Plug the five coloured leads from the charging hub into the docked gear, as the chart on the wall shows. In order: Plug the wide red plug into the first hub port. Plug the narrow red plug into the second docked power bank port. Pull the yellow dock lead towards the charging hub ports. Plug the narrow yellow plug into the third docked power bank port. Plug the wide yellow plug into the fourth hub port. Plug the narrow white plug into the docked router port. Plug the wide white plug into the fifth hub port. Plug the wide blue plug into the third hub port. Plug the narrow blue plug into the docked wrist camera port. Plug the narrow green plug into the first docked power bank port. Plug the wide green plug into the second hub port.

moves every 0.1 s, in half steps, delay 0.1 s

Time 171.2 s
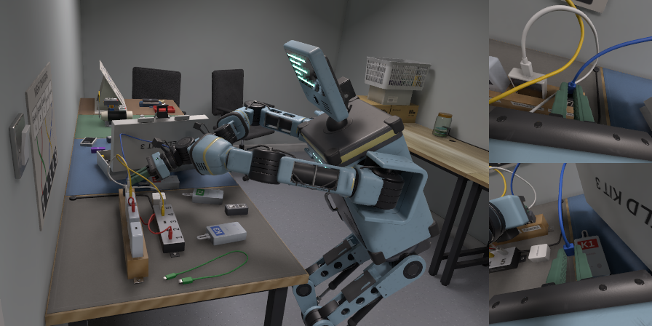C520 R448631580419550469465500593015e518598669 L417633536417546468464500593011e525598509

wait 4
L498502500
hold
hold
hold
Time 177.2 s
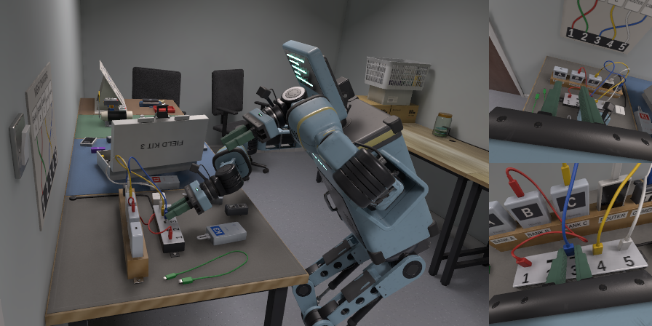C520 R455643506419550469464500593015e511607598 L494578486419550470465500594030e569571435

R500512500
R502512500
R502514500
R502518500
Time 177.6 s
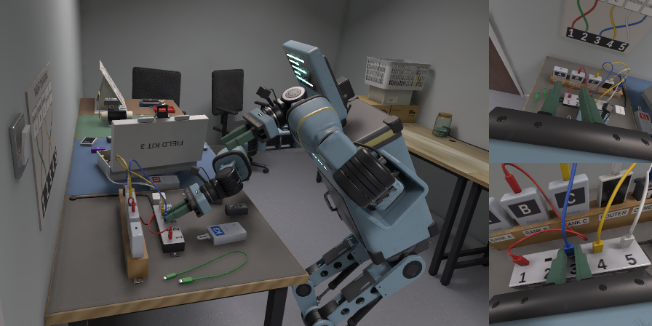C520 R455645506419549469464500593015e511609598 L494578486419550470465500594030e569571435

R502522500
R502524500
R502528500
R502532500
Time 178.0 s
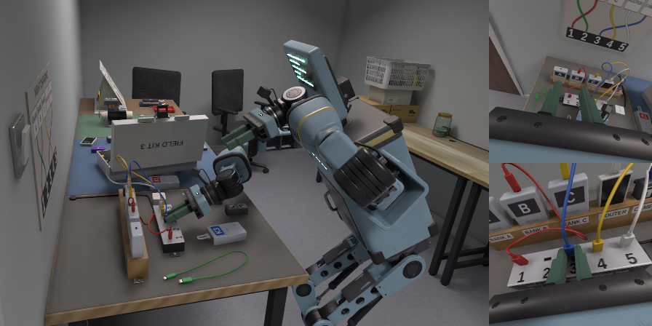C520 R455645506418548469465500594015e511610598 L494578486419550470465500594030e569571435

R502530500
R502534500
R502540500
R502544500
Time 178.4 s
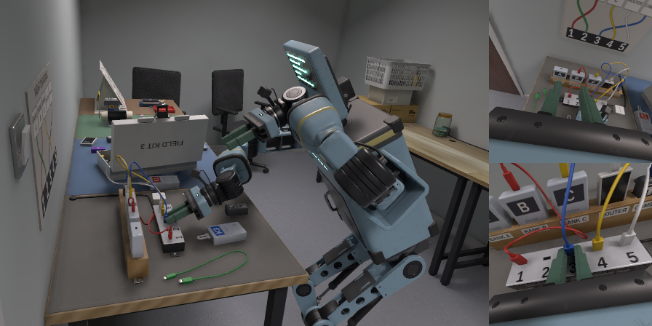C520 R455646506417547468465501594015e511611598 L495577487419550470465500594030e569571435

R496504497500500498500
hold
hold
hold
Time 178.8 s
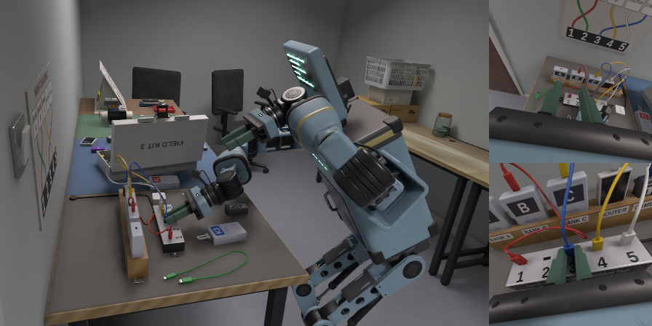C520 R455646506417547469465501594015e511611599 L494578486419550470465500594030e569571435

hold
hold
R498502500
hold
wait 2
